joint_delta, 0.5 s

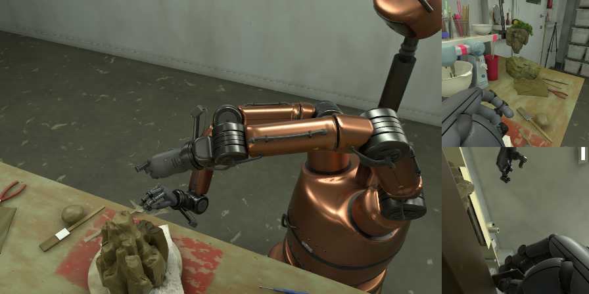R joints 22 75 14 83 -47 -99 -13, 659 -139 904, 96 27 8, -6 -6 100, 1, tips 12 33 104, 22 45 105, 6 47 106, -8 36 47. L joints -25 30 -9 73 12 29 32, 623 -28 1179, 15 -75 -64, -98 -20 0, 26, tips 14 -13 90, 13 -66 91, 5 -37 62, -8 -34 55. Torso joints 24. Camera 709 615 1790, -27 -69 -67, -93 37 -1

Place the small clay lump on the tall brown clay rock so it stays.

R500501500498500501501577t501459500i500540501m500540500r500498508 L500500500500500500500501t500501501i500500500m500501500r500500500
